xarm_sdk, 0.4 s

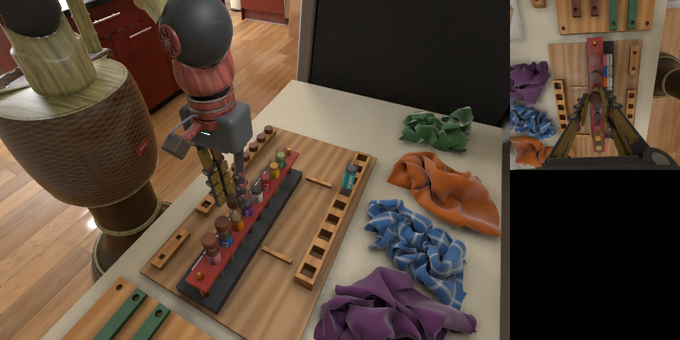R 598 -232 194, 6 -2 -100, -98 20 -6, 24. Camera 759 -543 595, -25 67 -70, 95 31 -4
arm.set_servo_cartesian([598.1, -231.6, 194.4, -176.4, -0.3, -101.5])
arm.set_gripper_position(158)

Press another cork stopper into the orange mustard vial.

arm.set_servo_cartesian([597.5, -231.4, 188.2, -176.4, -0.3, -101.5])
arm.set_gripper_position(100)
